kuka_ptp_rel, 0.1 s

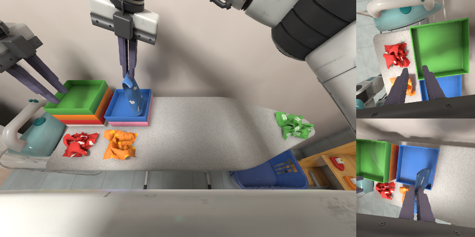R joints 105 -5 -80 62 -75 87 -109, 466 153 1121, 0 31 -95, 0 -95 -31, 6. L joints 113 69 -94 102 -78 105 -56, 419 380 1080, 0 0 -100, 100 0 0, 35. Torso joints 384. Base. Head 0 55. Camera 142 0 1342, 57 0 -82, 0 -100 0

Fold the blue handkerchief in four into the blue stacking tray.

R: PTP_REL {A1 0.23, A2 2.09, A3 0.28, A4 3.59, A5 0.44, A6 0.73, A7 1.49}
L: PTP_REL {A1 -0.01, A2 -0.06, A3 -0.01, A4 -0.04, A5 0.00, A6 0.00, A7 0.02}
